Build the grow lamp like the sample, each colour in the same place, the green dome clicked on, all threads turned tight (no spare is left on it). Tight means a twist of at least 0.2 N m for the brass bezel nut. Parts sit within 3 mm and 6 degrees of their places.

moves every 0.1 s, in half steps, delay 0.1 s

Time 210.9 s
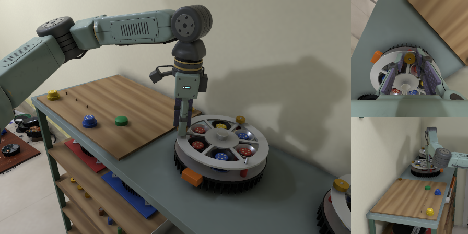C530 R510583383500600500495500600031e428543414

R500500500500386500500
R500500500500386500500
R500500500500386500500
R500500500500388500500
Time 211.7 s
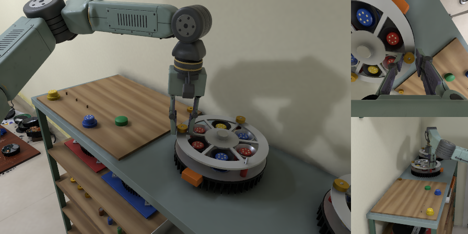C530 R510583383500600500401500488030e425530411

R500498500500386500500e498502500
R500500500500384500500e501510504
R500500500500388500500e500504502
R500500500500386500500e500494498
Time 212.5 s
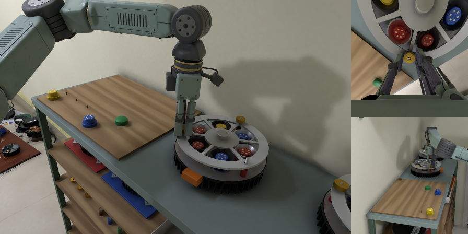C530 R510583383500600500530500405030e424529411

R500500500500388500500e503510503
R500498500500386500500e500498500
R500500500500386500500e500500500
R500500500500384500500e500496498
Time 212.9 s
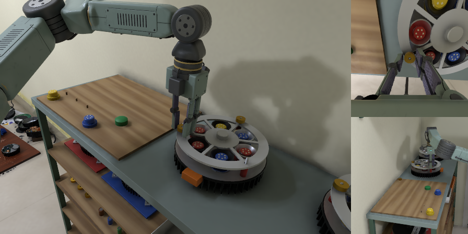C530 R510583383500600500586500448030e424530411

R500502500500388500500e500504502
R500500500500386500500e500500500
R500500500500388500500
R500500500500384500500e496478491
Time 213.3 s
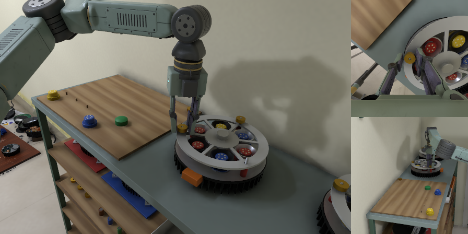C530 R510583383500600500596500528030e424530411

R500498500500394500500e500498500
R500500500500432500500
R500500500500474500500
hold
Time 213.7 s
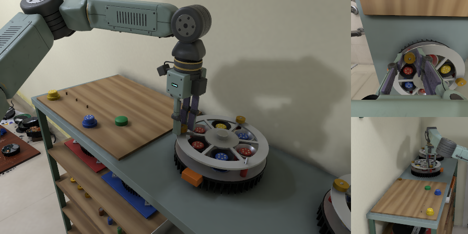C530 R510583383500600500563500578030e424528410

R500500500500500500500
R500500500500508500492
R500500500500546500500
R500500500500588500500e507536513
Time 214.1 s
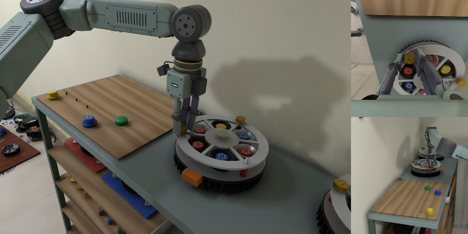C530 R510583383500600500572500570025e424528410

R500502498500610500500
R500502498500614500500
R500502498500616500497
R500502498500614502500
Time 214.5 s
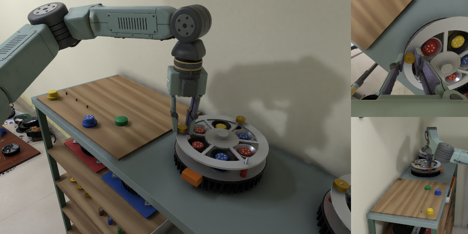C530 R510583383500600500600500506024e425535412

R500502498499614502500e505514503
R498502499498614500500
R498502499500616500500e500508502
R498500499500612502500e500492498
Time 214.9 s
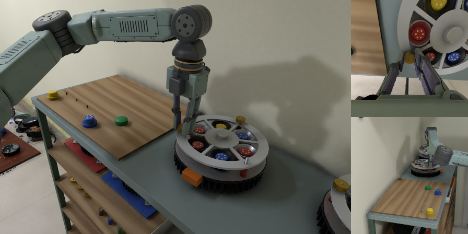C530 R510583383501600500565500424024e427539414

R498500499500614502500
R498502499499614502500e500500500
R498500499498614500500e498498500
R496500499500616500500e498500500
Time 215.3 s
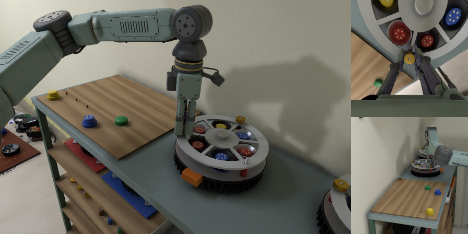C530 R510583383500600500499500400024e427539413

R496500499500616502500e498494499
R496500499500612502500
R496500501500614502500e500498500
R496500501500612502500e498492499
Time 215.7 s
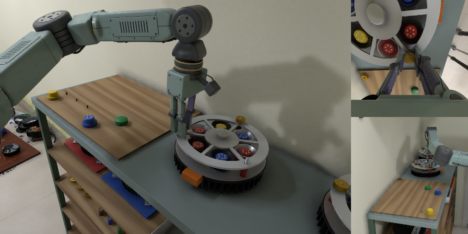C530 R510583383500600500419500441024e427539414

R496500501500614502500
R498500500500612502500e498498500
R498500500500614500500e498500500
R498500500500614500500e500502500
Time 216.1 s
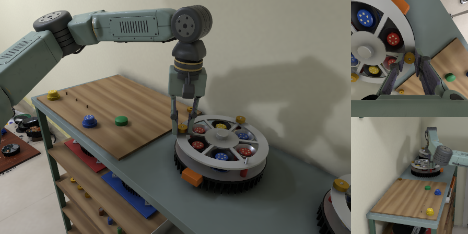C530 R510583383500600500401500510024e427539414

R499500502500612502500e500494498
R499500502500612502500
R499500502500612500500e500500500
R500500500500612500500e498494499
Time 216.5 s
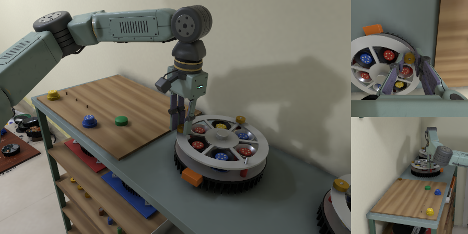C530 R510583383500600500439500580024e427540414

R500500500502614500500
R500500500500596500506
R500500500500522500500
R500500500500440500500
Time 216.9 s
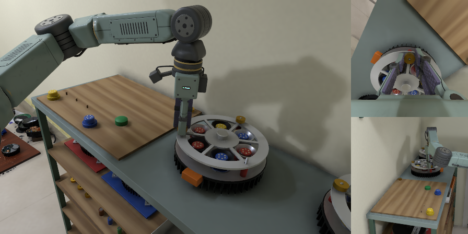C530 R510583383500600500506500600026e427541414

R500500500500396500500
R500502500500388500500
R500500500500388500500
R500500500500386500500e489456488
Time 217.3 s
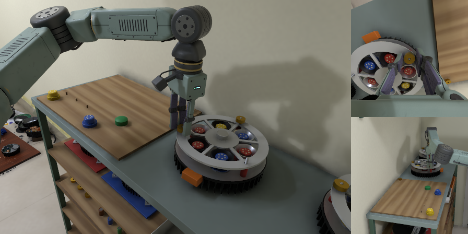C530 R510584383500600500438500579030e426537413

R500500500500388500500
R500500500500388500500e497484495
R500500500500386500500e498496499
R500500500500386500500e500502500
